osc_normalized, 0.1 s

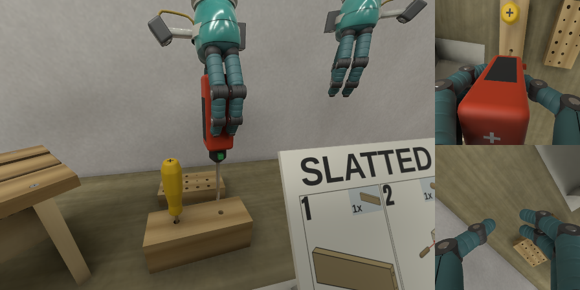R 546 -251 1058, -1 -1 -100, -91 41 0, 30, tips 0 -24 145, 12 23 147, -12 23 147. L 440 0 1011, -9 -3 -100, 96 26 -10, 34, tips 0 23 142, 12 -29 147, -12 -29 147. Base. Head 0 22. Camera 201 0 1068, 93 0 -38, 0 -100 0

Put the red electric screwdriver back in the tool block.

[0.000, 0.000, 0.000, 0.000, 0.000, 0.000, 0.52, 0.000, 0.000, 0.000, 0.000, 0.000, 0.000, 0.000, 0.000, 0.000, 0.001, -0.010, -0.039, 0.000, 0.000, 0.000, 0.69, 0.000, 0.000, 0.000, 0.000, 0.000, 0.000, 0.000, 0.000, 0.000, 0.000, 0.000, 0.000, 0.000, 0.000]
